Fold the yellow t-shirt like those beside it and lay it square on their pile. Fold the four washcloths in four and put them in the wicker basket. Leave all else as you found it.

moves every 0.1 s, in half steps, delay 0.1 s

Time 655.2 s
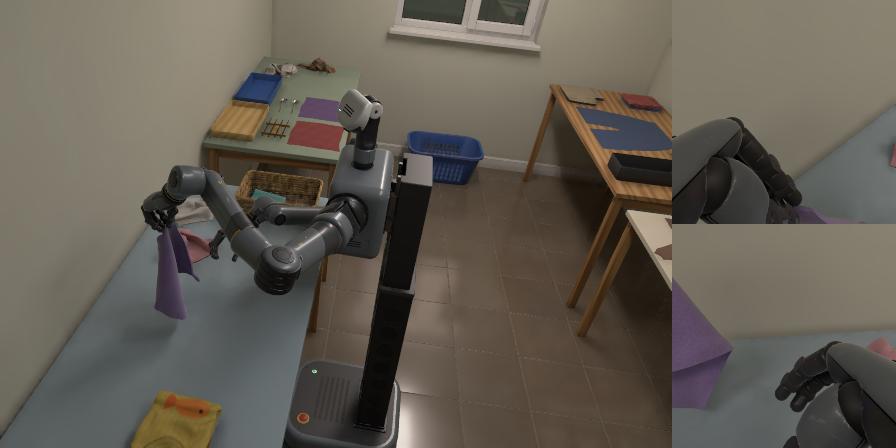C534 R430790613489565425401500514052t517512624i527581625m506581624r484581621e540780681 L398726566504598517597500477000t514465623i524451625m506450625r487453621e484698489

R497496503497506500500 L499498507500490500500
R497494503497510503500 L499498510500486500500
R497492503496512502500 L499498510500484500500
R496492504496512502500 L499498510499482501500
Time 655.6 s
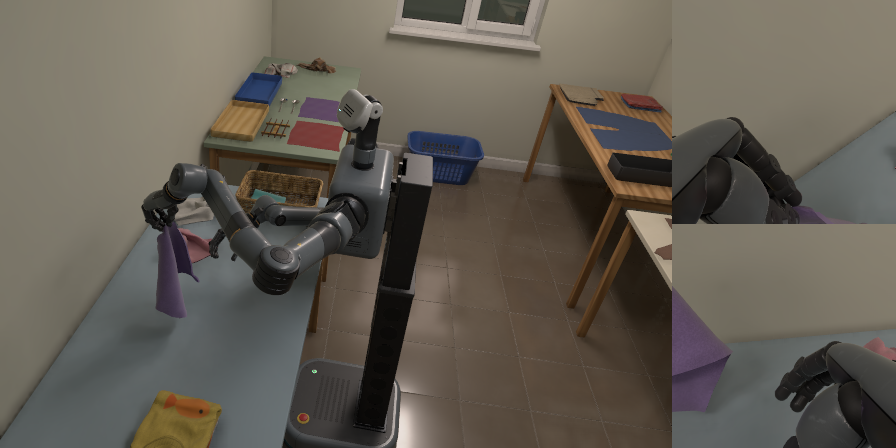C534 R429789613484563424402499520052t517512624i527581625m506581624r484581621e543781677 L397726567502598518599500485000t514465623i524451625m506450625r487453621e482699490

R493492504496512502500 L497498509497480500500
R493492504496514502500e509504479 L497498511499478499500
R492492506496516502500e509504481 L498498514500476500500
R490490505494516503500e508502480 L498498514500474500500
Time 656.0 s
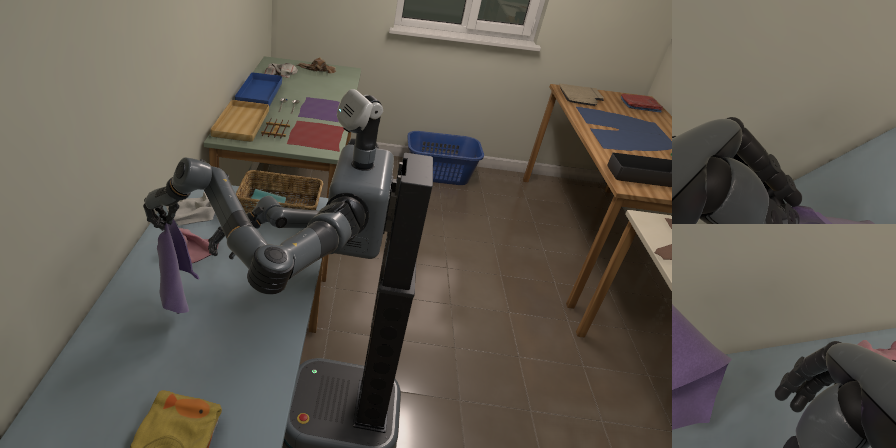C534 R427787614476560424404500529052t517512624i527581625m506581624r484581621e545781673 L397725569500598518600500501000t513465623i524451625m506450625r487453621e478701493

R490488505494518503500e509502479 L498498514500474500500
R490488505494518503500e507502481 L498498514499474501500
R490488505494518503500e504502487 L498498514499472501500
R489486506494520503500e501500487 L499496516499470499500t507468487
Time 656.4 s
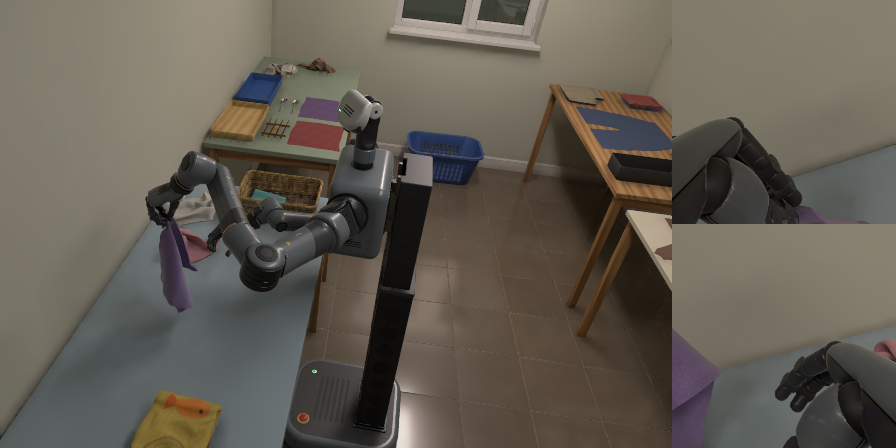C534 R424785615466557425409499541052t517512624i527581625m506581624r484581621e546782669 L396725572496598517598501520000t513465623i524451625m506450625r487453621e472702497

R487486505493520502500e498500487 L498496517499470499500
R486486503494520503500e497500486 L496498516500470500500
R486484503494520503500e497502486 L496498516500470500500t507468486
R486484503495520506500e497502486 L498498514499470499500m500510495
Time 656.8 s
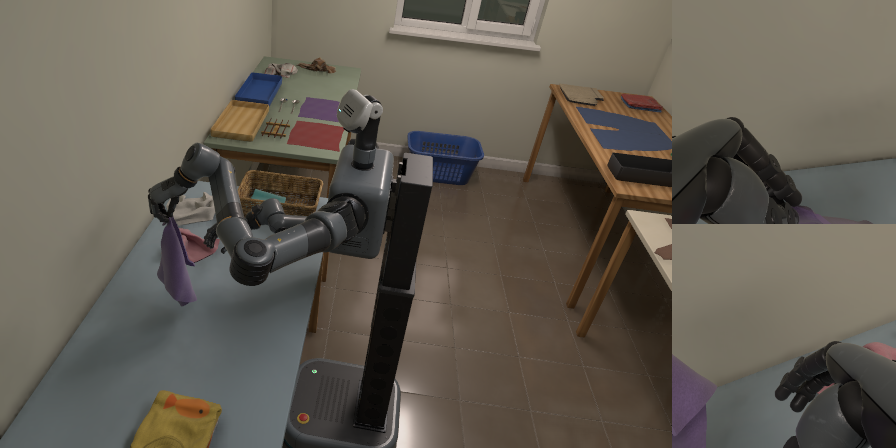C534 R421781617454553429416500554052t517512624i527581625m506581624r484581621e546782666 L395724576493598516591500542000t513464624i524451625m506450625r487453621e465703503

R486484503495518506500e495502487 L498498517497472500500
R486484503495518506500e494502489 L496496516499472501500
R486484503495518506500e491502489 L499498516500472500500m500511494e477486530
R487486502495518506500e493500485 L498498514500472500500e481474529
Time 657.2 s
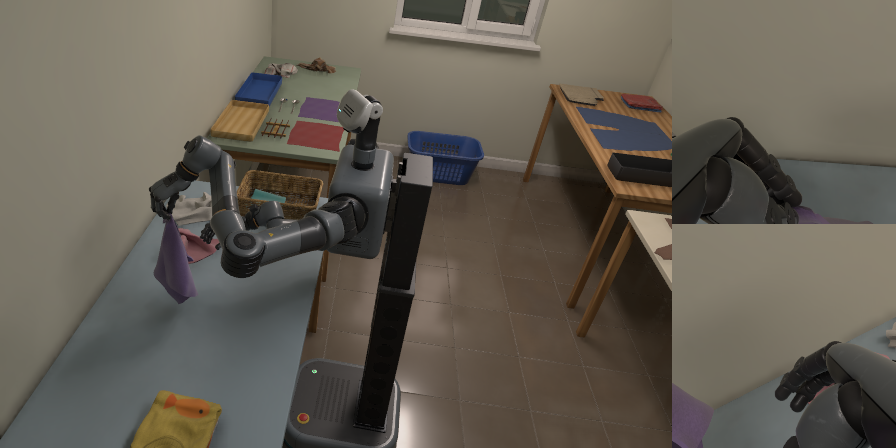C534 R418778617442548434424499565052t517512624i527581625m506581624r484581621e544782664 L394724579489598514580500561000t513464624i524452624m506450625r487453621e459702510

R487484502495518506500e491500480 L498496514500472500500e482470530
R486484500495516506500e491500480 L499496513500474500500e484470529
R484486502496516504500e488500483 L499498513499476499500e488470527
R486486503496514504500e485500486 L497498511499478499500e489470526
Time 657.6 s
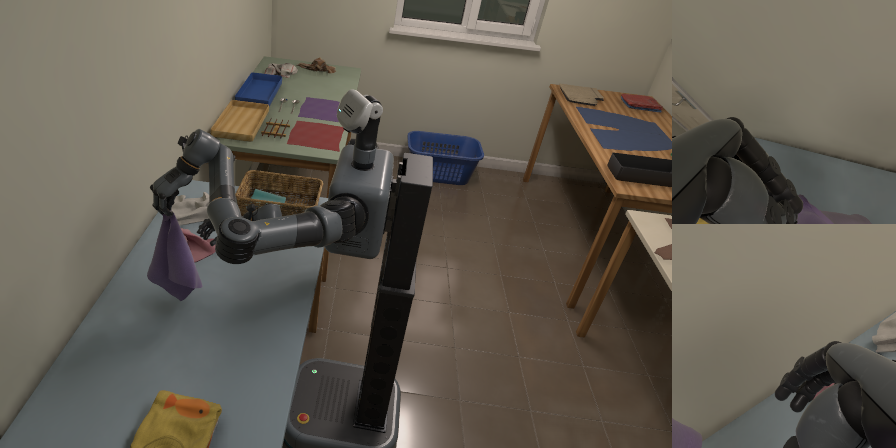C534 R415774618433543440433499574052t517512624i527581625m506581624r484581621e542782660 L394723581487598511566500575000t513461623i523458622m506448626r487453621e456696516

R487486502496514504500e487500490 L497498511500480500500e491472524
R489488500496512504500e486500495 L499498510500482500500e492478523
R490488499497510503500e486500498 L500498508500484500500e494482521
R490490502497510503500e484502502 L499498507500486500500
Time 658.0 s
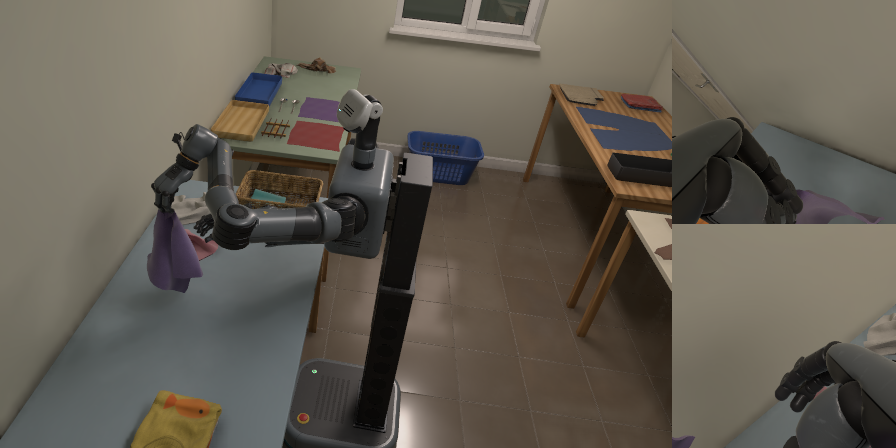C534 R412771618426539445441500580052t517512624i527581625m506581624r484581621e539782658 L393723584485599509554500584000t512460622i523458622m506446627r487453621e454691521

R493492502497508503500e486500503 L497500506500488500500e496486516
R496496502e492500503 L499500504500492500500
Re496500502
hold
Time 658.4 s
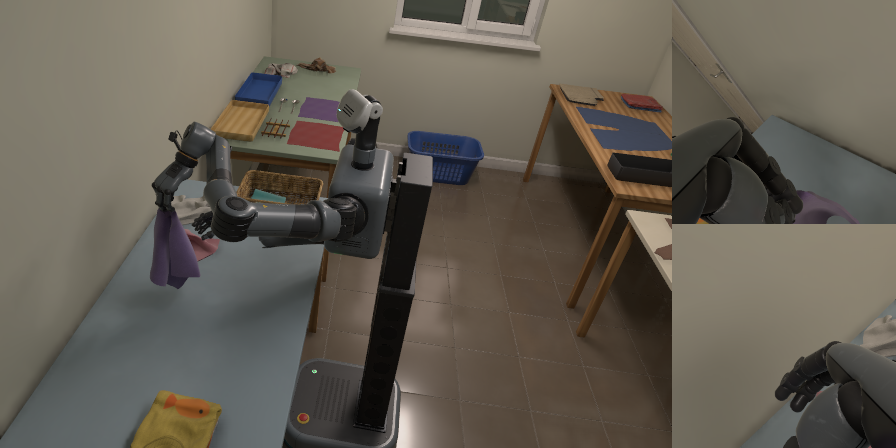C534 R410770619423537448444500583052t517512624i527581625m506581624r484581621e537782659 L393723585485599508547500588000t512460622i523458622m506446627r487453621e454689523

hold
hold
R500500500
hold
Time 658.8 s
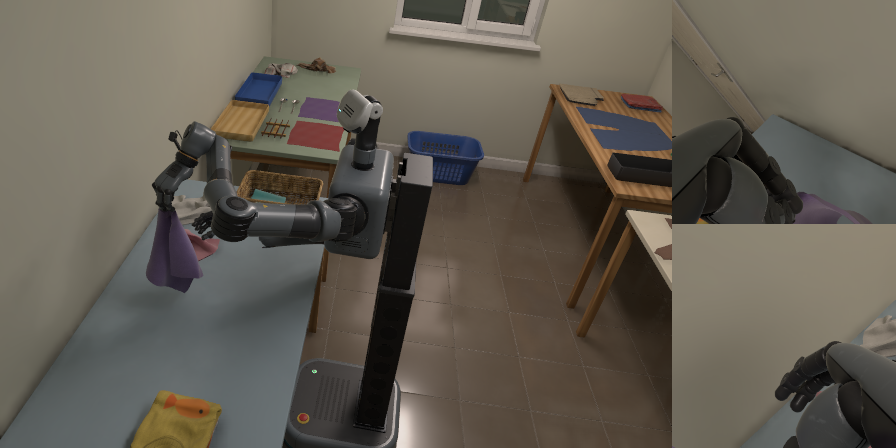C534 R410770619423537448444500583052t517512624i527581625m506581624r484581621e537783659 L393723585485598508547500588000t512460622i523458622m506446627r487453621e454689523

hold
hold
hold
hold
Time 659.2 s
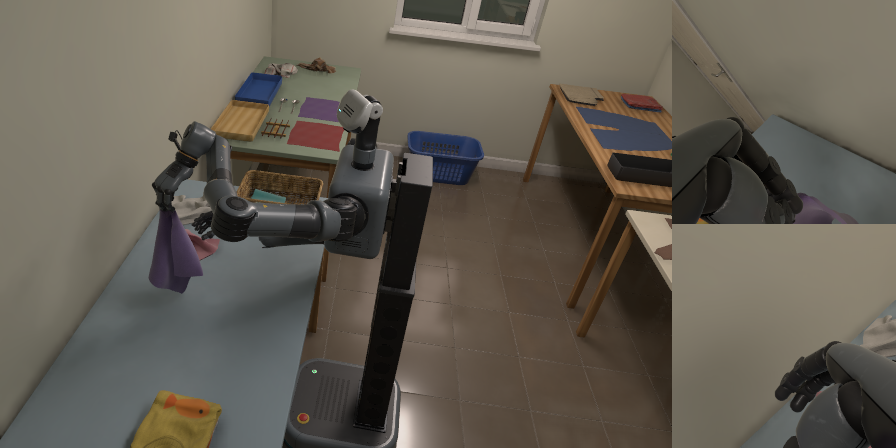C534 R410770619423537448444500583052t517512624i527581625m506581624r484581621e537783659 L393723585485598508547500588000t512460622i523458622m506446627r487453621e454689523

hold
hold
hold
hold
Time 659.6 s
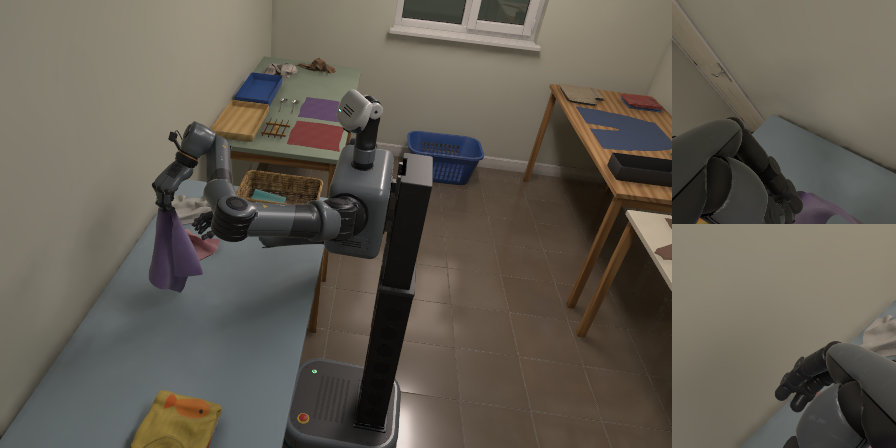C534 R410770619423537448444500583052t517512624i527581625m506581624r484581621e537783659 L393723585485599508547500588000t512460622i523458622m506446627r487453621e454689523

hold
hold
hold
hold
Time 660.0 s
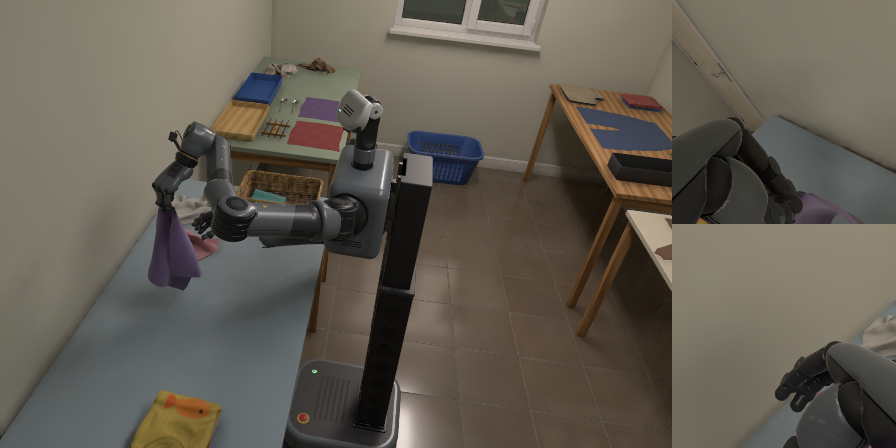C534 R410770619423537448444500583052t517512624i527581625m506581624r484581621e537783659 L393723585485599508547500588000t512460622i523458622m506446627r487453621e454689523

hold
hold
hold
hold
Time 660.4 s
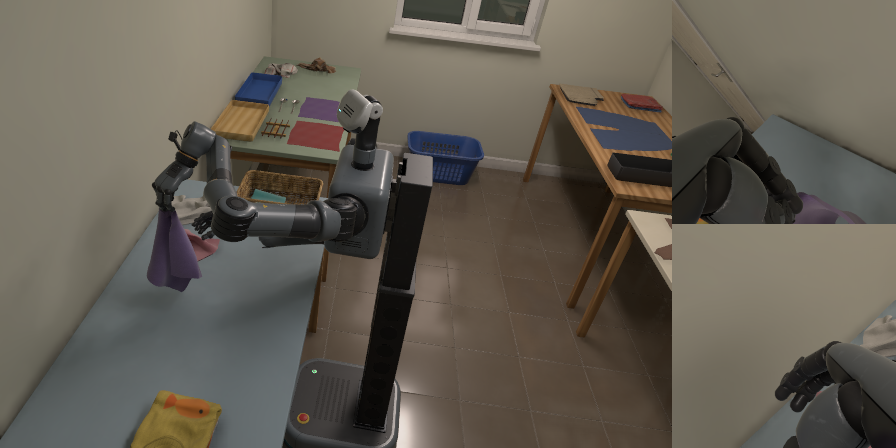C534 R410770619423537448444500583052t517512624i527581625m506581624r484581621e537783659 L393723585485599508547500588000t512460622i523458622m506446627r487453621e454689523

hold
hold
hold
hold
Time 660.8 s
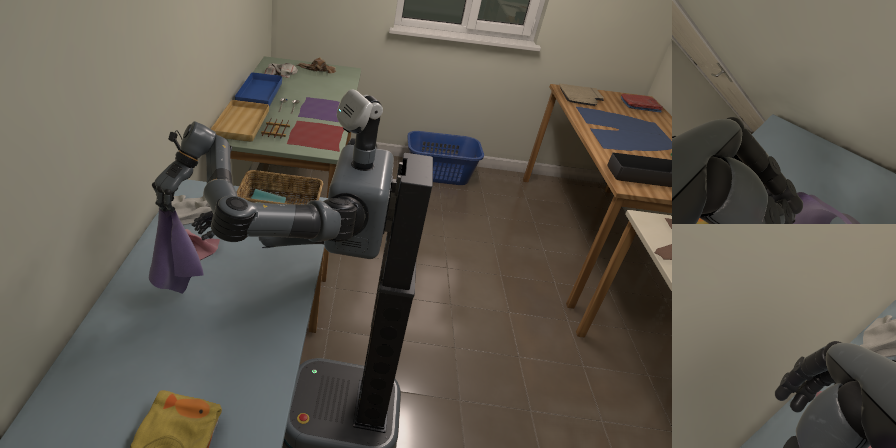C534 R410770619423537448444500583052t517512624i527581625m506581624r484581621e537783659 L393723585485599508547500588000t512460622i523458622m506446627r487453621e454689523

hold
hold
hold
hold
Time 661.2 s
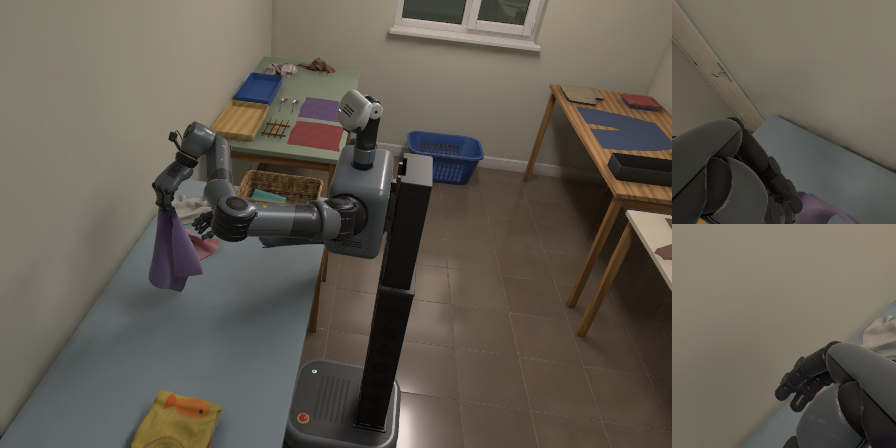C534 R410770619423537448444500583052t517512624i527581625m506581624r484581621e537783659 L393723585485599508547500588000t512460622i523458622m506446627r487453621e454689523

hold
hold
hold
hold
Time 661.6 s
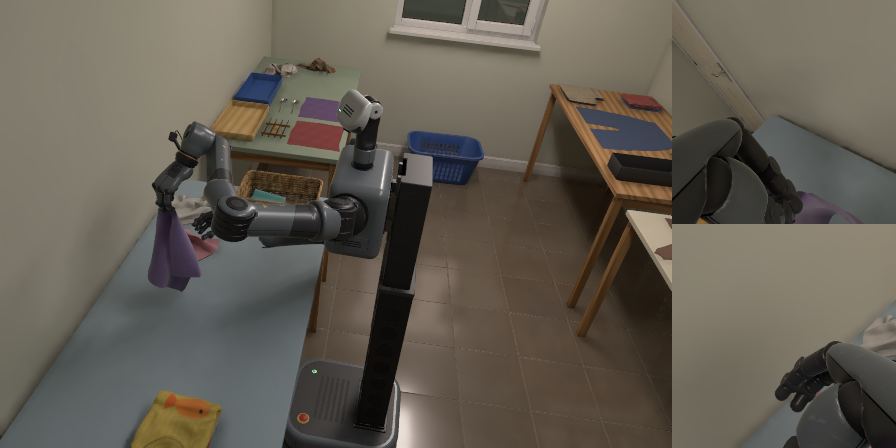C534 R410770619423537448444500583052t517512624i527581625m506581624r484581621e537783659 L393723585485599508547500588000t512460622i523458622m506446627r487453621e454689523

hold
hold
hold
hold
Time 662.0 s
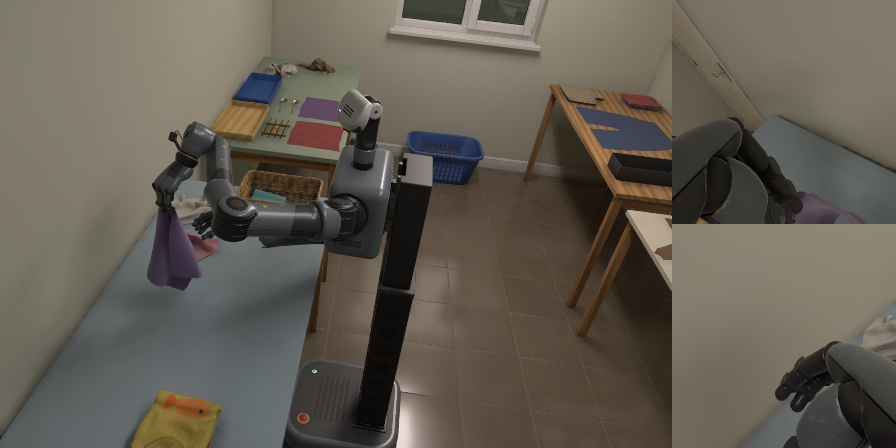C534 R410770619423537448444500583052t517512624i527581625m506581624r484581621e537783659 L393723585485599508547500588000t512460622i523458622m506446627r487453621e454689523

hold
hold
hold
hold
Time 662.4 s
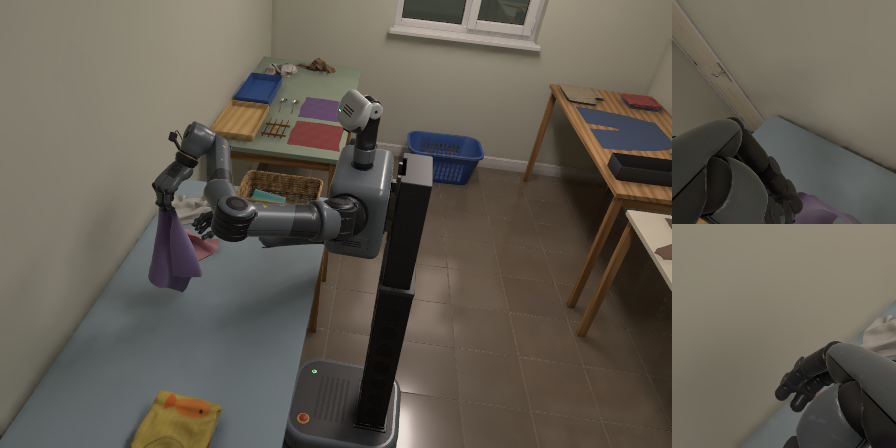C534 R410770619423537448444500583052t517512624i527581625m506581624r484581621e537783659 L393723585485599508547500588000t512460622i523458622m506446627r487453621e454689523

hold
hold
hold
hold
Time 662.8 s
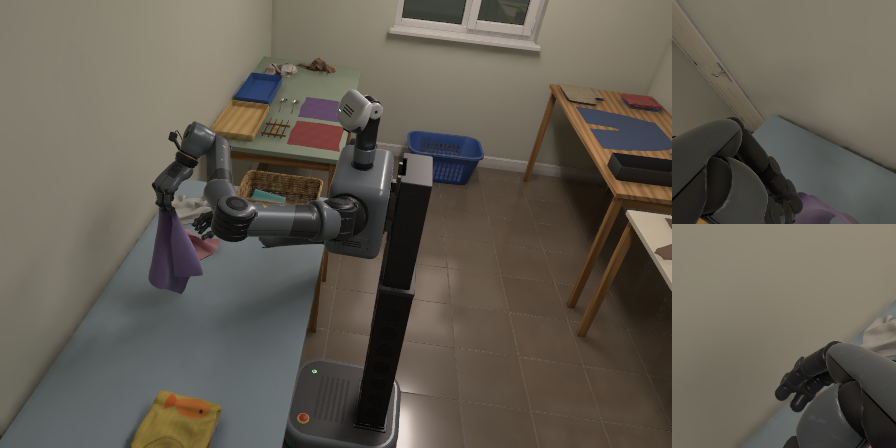C534 R410770619423537448444500583052t517512624i527581625m506581624r484581621e537783659 L393723585485599508547500588000t512460622i523458622m506446627r487453621e454689523

hold
hold
hold
hold
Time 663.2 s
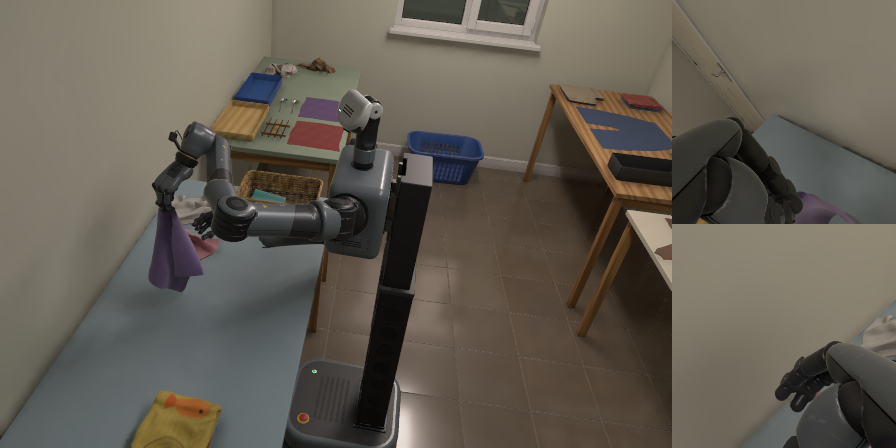C534 R410770619423537448444500583052t517512624i527581625m506581624r484581621e537783659 L393723585485599508547500588000t512460622i523458622m506446627r487453621e454689523

hold
hold
hold
hold
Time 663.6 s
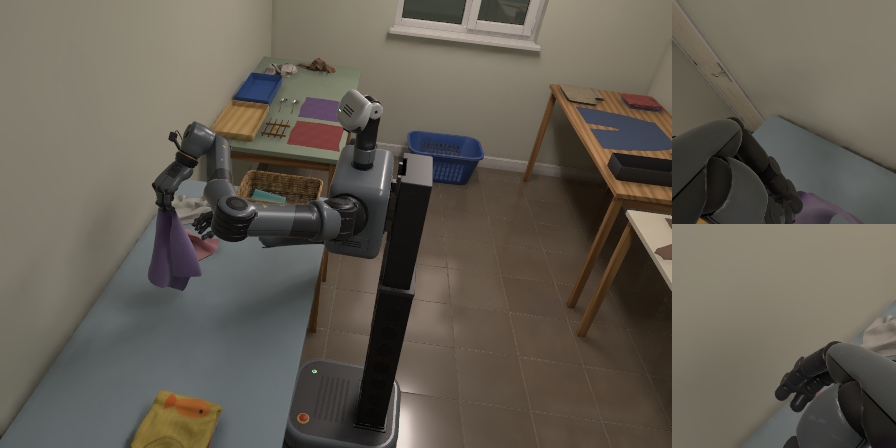C534 R410770619423537448444500583052t517512624i527581625m506581624r484581621e537783659 L393723585485599508547500588000t512460622i523458622m506446627r487453621e454689523

hold
hold
hold
hold
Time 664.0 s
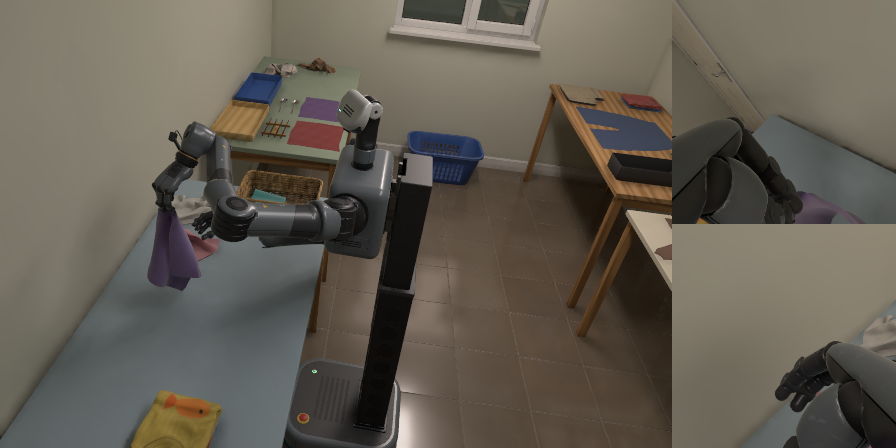C534 R410770619423537448444500583052t517512624i527581625m506581624r484581621e537783659 L393723585485599508547500588000t512460622i523458622m506446627r487453621e454689523

hold
hold
hold
hold
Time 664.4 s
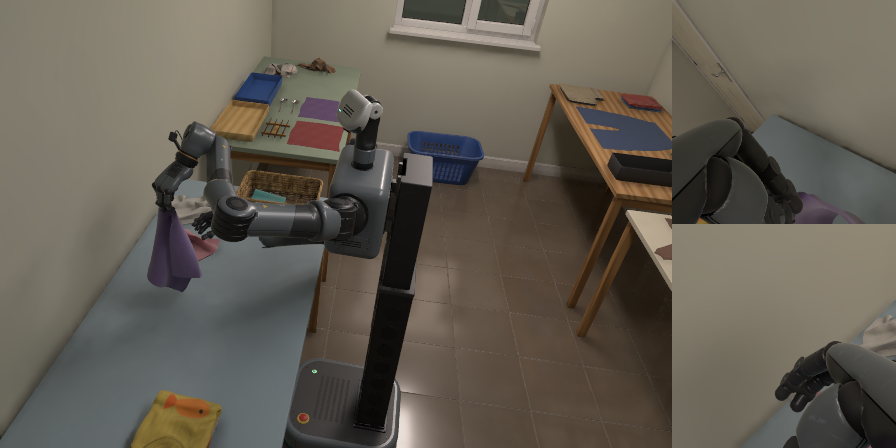C534 R410770619423537448444500583052t517512624i527581625m506581624r484581621e537783659 L393723585485599508547500588000t512460622i523458622m506446627r487453621e454689523

hold
hold
hold
hold
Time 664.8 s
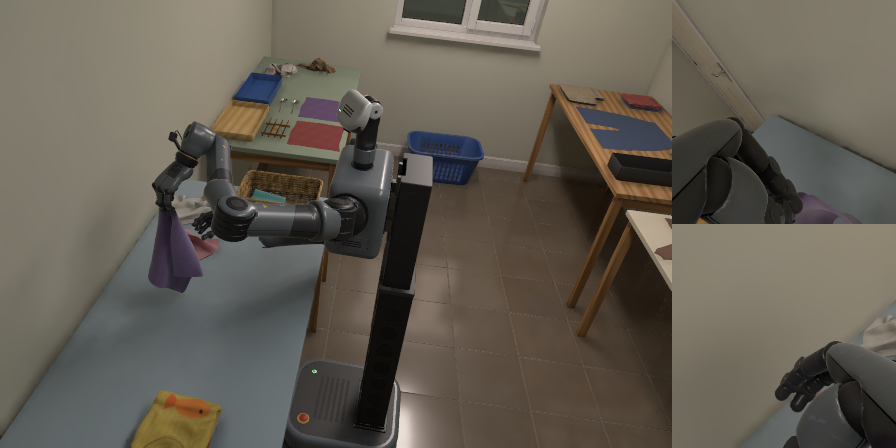C534 R410770619423537448444500583052t517512624i527581625m506581624r484581621e537783659 L393723585485599508547500588000t512460622i523458622m506446627r487453621e454689523

hold
hold
hold
hold
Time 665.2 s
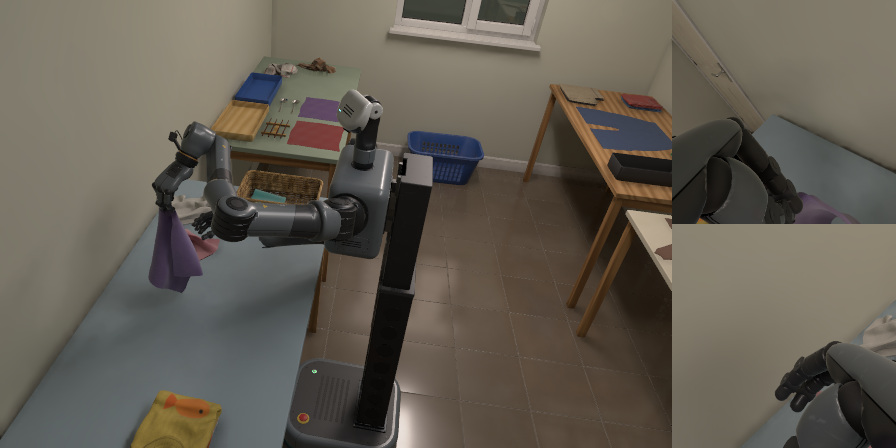C534 R410770619423537448444500583052t517512624i527581625m506581624r484581621e537783659 L393723585485599508547500588000t512460622i523458622m506446627r487453621e454689523

hold
hold
hold
hold
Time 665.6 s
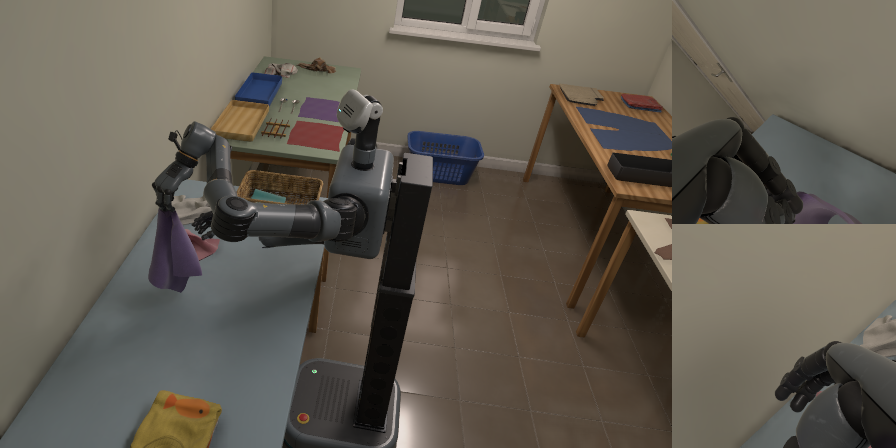C534 R410770619423537448444500583052t517512624i527581625m506581624r484581621e537783659 L393723585485599508547500588000t512460622i523458622m506446627r487453621e454689523

hold
hold
hold
hold
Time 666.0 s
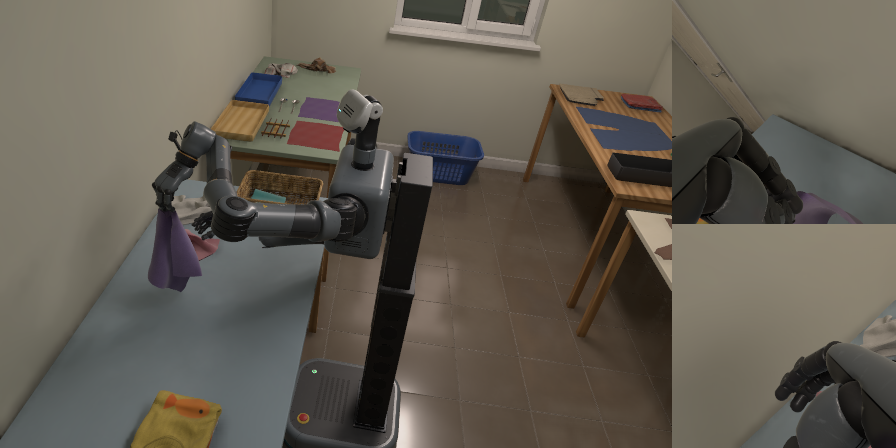C534 R410770619423537448444500583052t517512624i527581625m506581624r484581621e537783659 L393723585485599508547500588000t512460622i523458622m506446627r487453621e454689523

hold
hold
hold
hold
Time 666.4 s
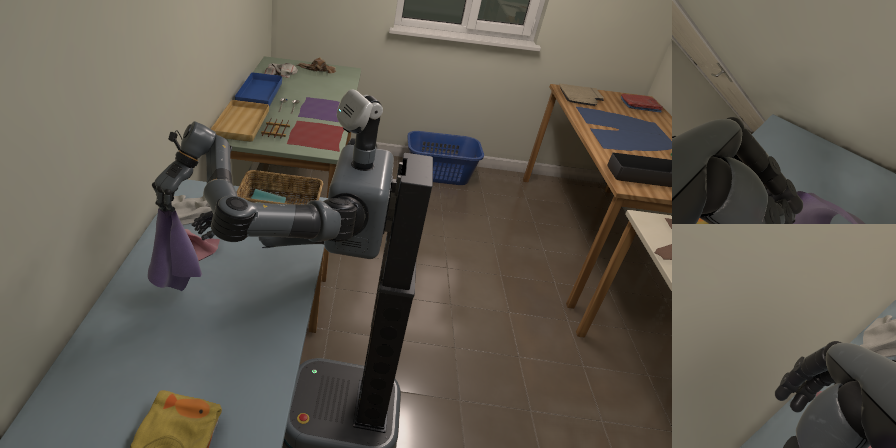C534 R410770619423537448444500583052t517512624i527581625m506581624r484581621e537783659 L393723585485599508547500588000t512460622i523458622m506446627r487453621e454689523

hold
hold
hold
hold
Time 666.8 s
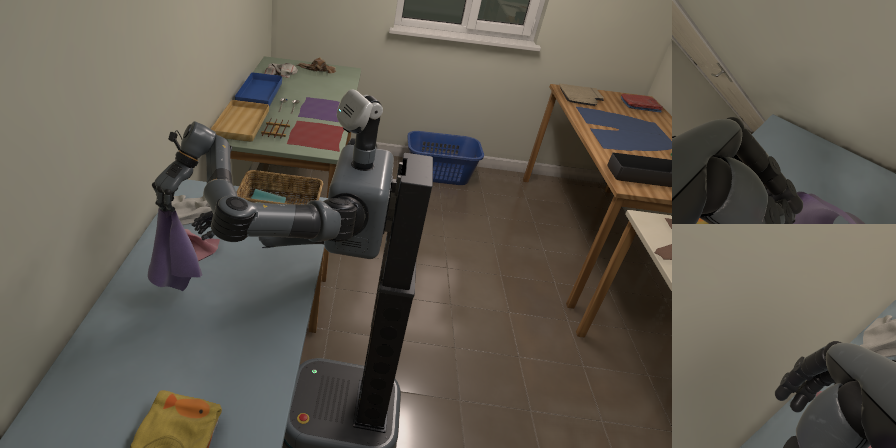C534 R410770619423537448444500583052t517512624i527581625m506581624r484581621e537783659 L393723585485599508547500588000t512460622i523458622m506446627r487453621e454689523

hold
hold
hold
hold
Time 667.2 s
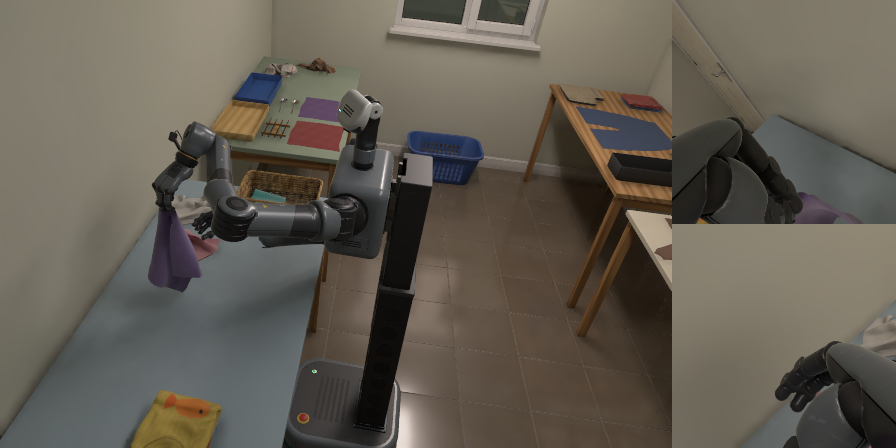C534 R410770619423537448444500583052t517512624i527581625m506581624r484581621e537783659 L393723585485599508547500588000t512460622i523458622m506446627r487453621e454689523

hold
hold
hold
hold
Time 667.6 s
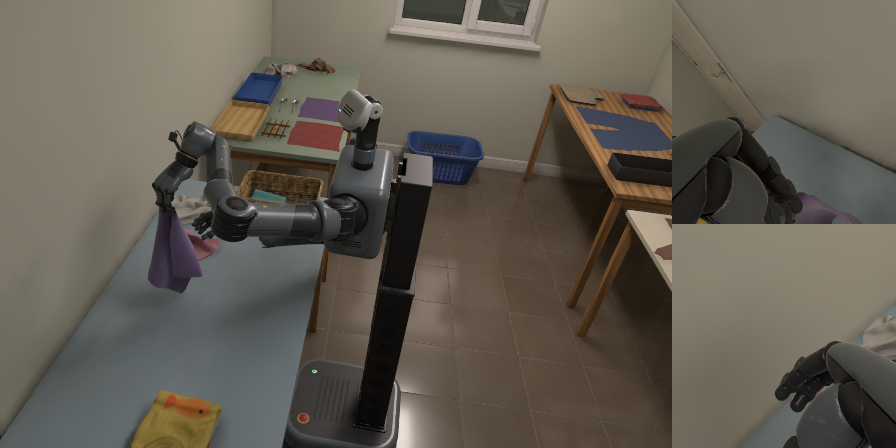C534 R410770619423537448444500583052t517512624i527581625m506581624r484581621e537783659 L393723585485599508547500588000t512460622i523458622m506446627r487453621e454689523

hold
hold
hold
hold
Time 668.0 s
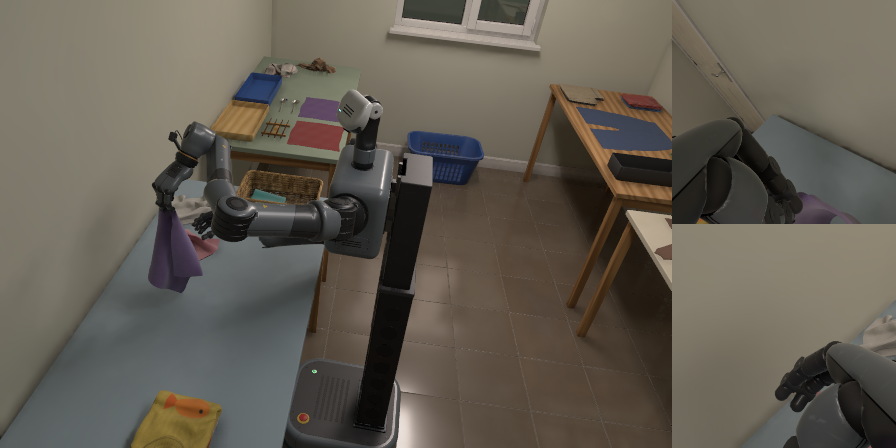C534 R410770619423537448444500583052t517512624i527581625m506581624r484581621e537783659 L393723585485599508547500588000t512460622i523458622m506446627r487453621e454689523

hold
hold
hold
hold
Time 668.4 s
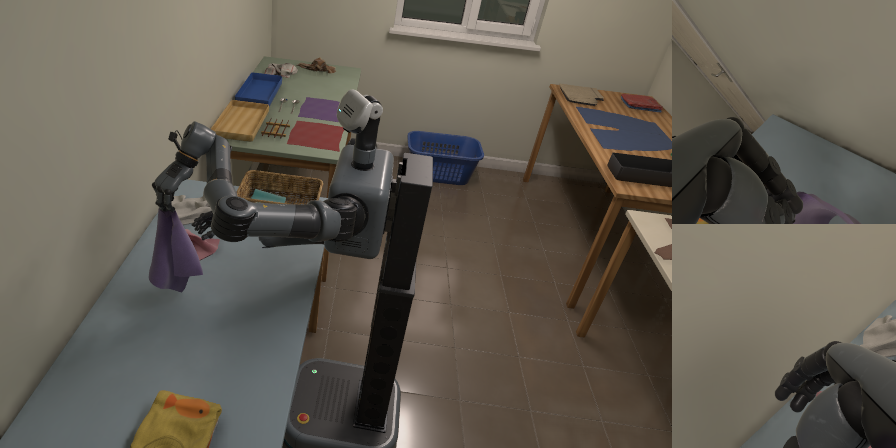C534 R410770619423537448444500583052t517512624i527581625m506581624r484581621e537783659 L393723585485599508547500588000t512460622i523458622m506446627r487453621e454689523

hold
hold
hold
hold
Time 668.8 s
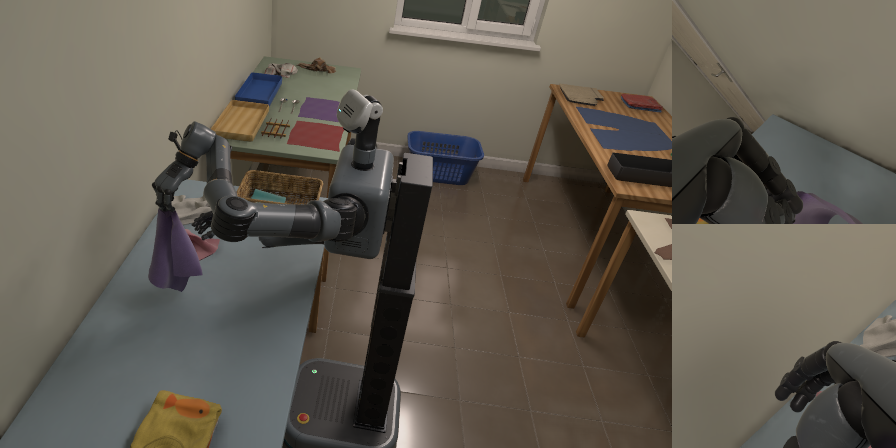C534 R410770619423537448444500583052t517512624i527581625m506581624r484581621e537783659 L393723585485599508547500588000t512460622i523458622m506446627r487453621e454689523

hold
hold
hold
hold
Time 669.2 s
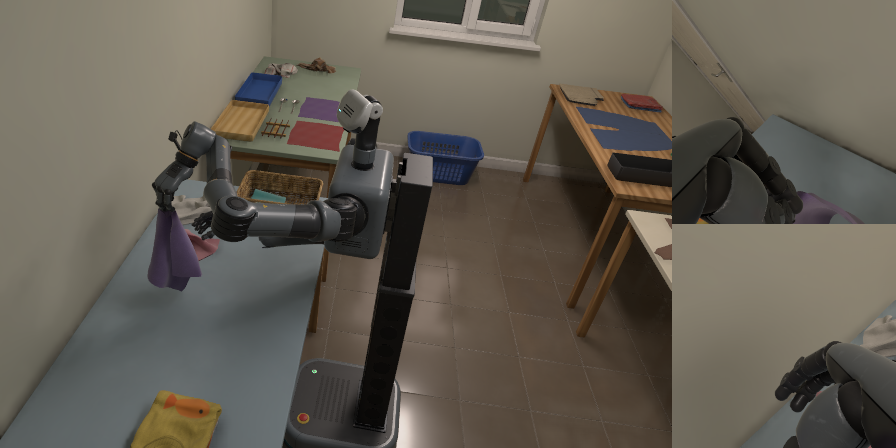C534 R410770619423537448444500583052t517512624i527581625m506581624r484581621e537783659 L393723585485599508547500588000t512460622i523458622m506446627r487453621e454689523

hold
hold
hold
hold
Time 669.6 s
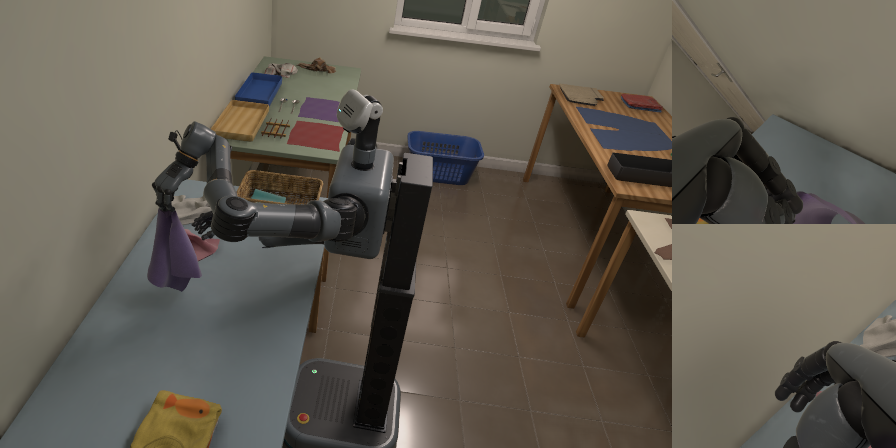C534 R410770619423537448444500583052t517512624i527581625m506581624r484581621e537783659 L393723585485599508547500588000t512460622i523458622m506446627r487453621e454689523

hold
hold
hold
hold
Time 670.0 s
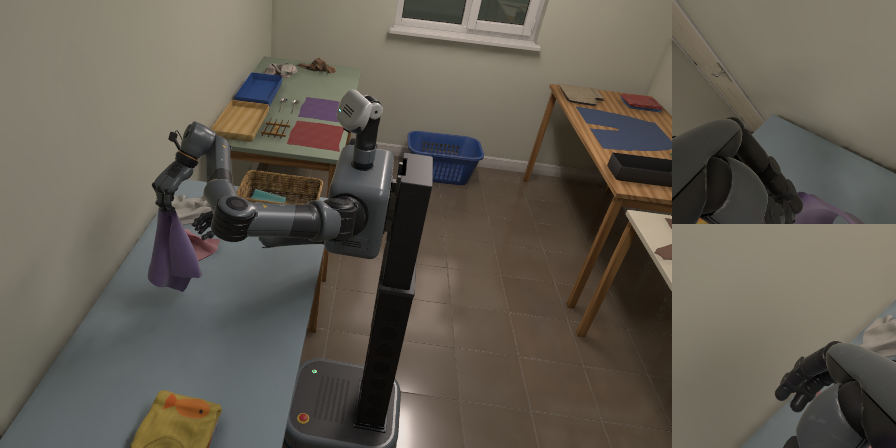C534 R410770619423537448444500583052t517512624i527581625m506581624r484581621e537783659 L393723585485599508547500588000t512460622i523458622m506446627r487453621e454689523

hold
hold
hold
hold
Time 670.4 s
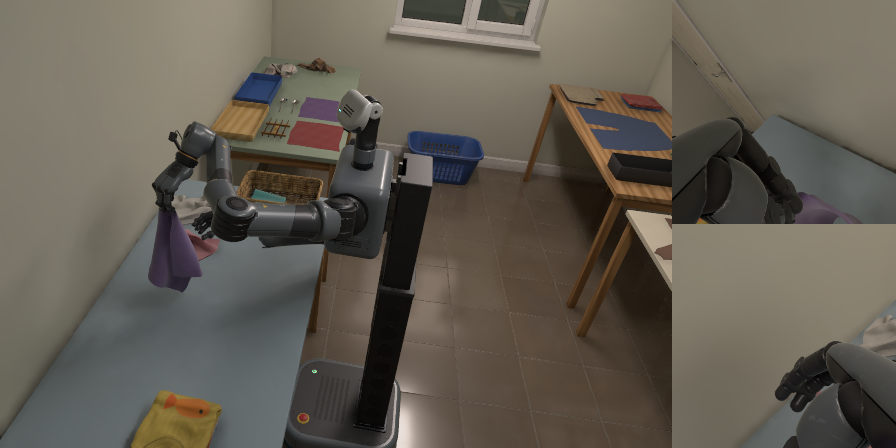C534 R410770619423537448444500583052t517512624i527581625m506581624r484581621e537783659 L393723585485599508547500588000t512460622i523458622m506446627r487453621e454689523

hold
hold
hold
hold
hold
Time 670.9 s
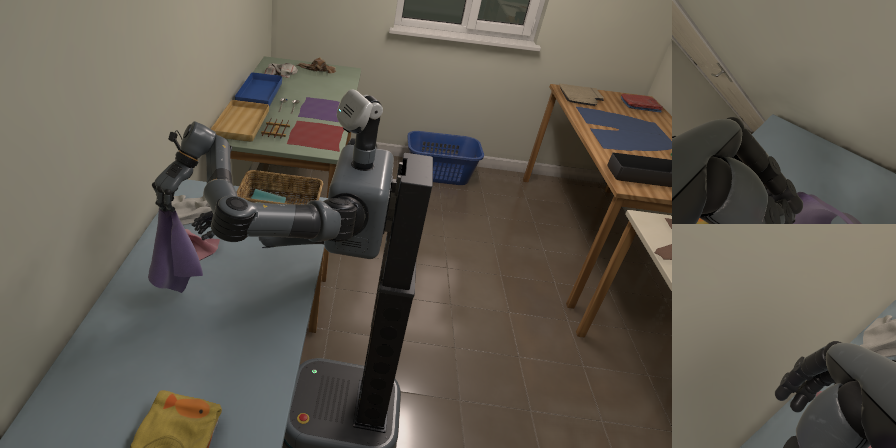C534 R410770619423537448444500583052t517512624i527581625m506581624r484581621e537783659 L393723585485599508547500588000t512460622i523458622m506446627r487453621e454689523

hold
hold
hold
hold
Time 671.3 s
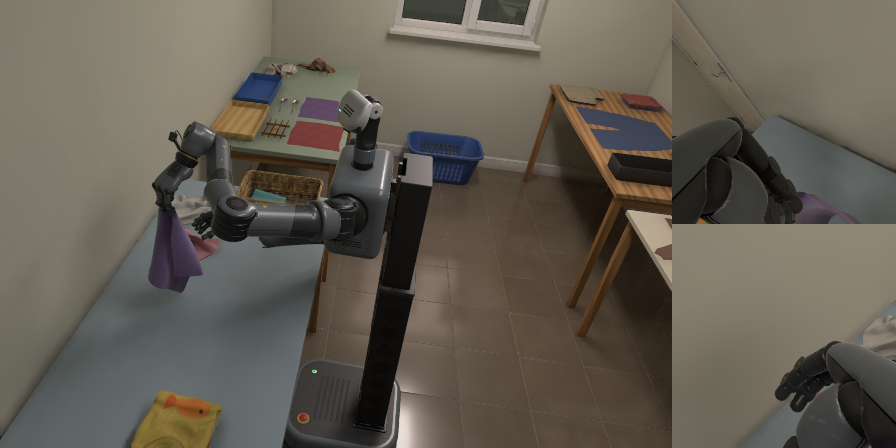C534 R410770619423537448444500583052t517512624i527581625m506581624r484581621e537783659 L393723585485599508547500588000t512460622i523458622m506446627r487453621e454689523

hold
hold
hold
hold
hold
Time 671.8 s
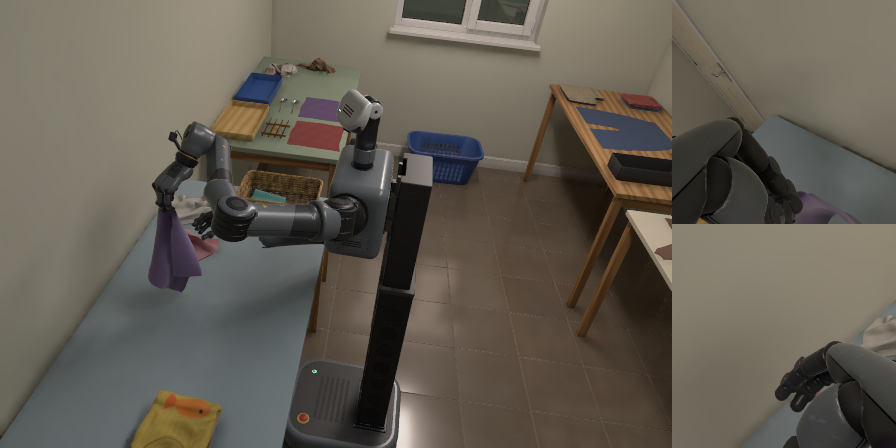C534 R410770619423537448444500583052t517512624i527581625m506581624r484581621e537783659 L393723585485599508547500588000t512460622i523458622m506446627r487453621e454689523

hold
hold
hold
hold
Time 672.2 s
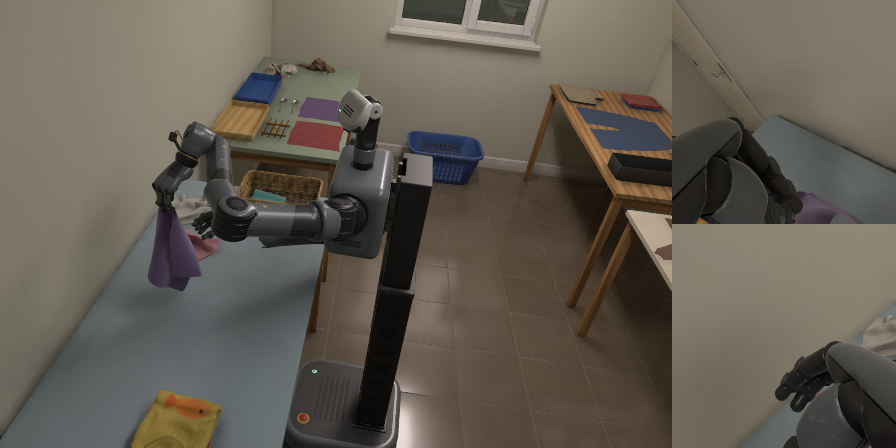C534 R410770619423537448444500583052t517512624i527581625m506581624r484581621e537783659 L393723585485599508547500588000t512460622i523458622m506446627r487453621e454689523

hold
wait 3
R487500502501494499500t500504500i500496499m500496500r500496500e484500517
R475502504501488499500t500507499m500498500e467498538
R465502505503482497500t500502500i500498500r500498500e453494558
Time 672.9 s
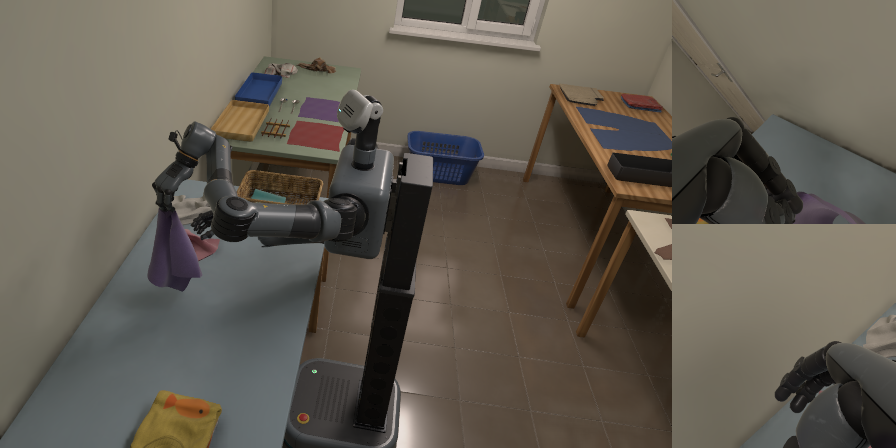C534 R408770619426538445441500580046t517516623i526578624m506579624r485578621e534782663 L393723584485598508547500588000t512460622i523458622m506446627r487453621e454689523

R459504505504478496500t500504500i500498500m500499500r500499500e444488568
R455506504504474496500t501512499i499492500m500496500e441484565
R453508500504472496500t500502500i500499500m500499500e444480557
R455508496504470496500t500496500
